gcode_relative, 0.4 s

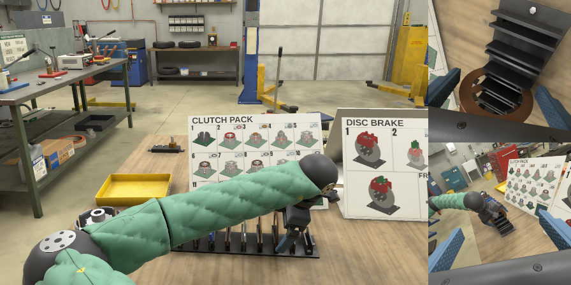R 702 -170 1122, 39 89 -22, 90 -42 -14, 110. L 793 215 857, 38 25 -89, -92 10 -37, 110. Base. Camera 61 390 1359, 94 -2 -35, -2 -100 -1

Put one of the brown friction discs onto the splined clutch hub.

T2 G91 G1 X0.6 Y0.2 Z-0.1 A0.5 B-0.1 C0.0 S90.1
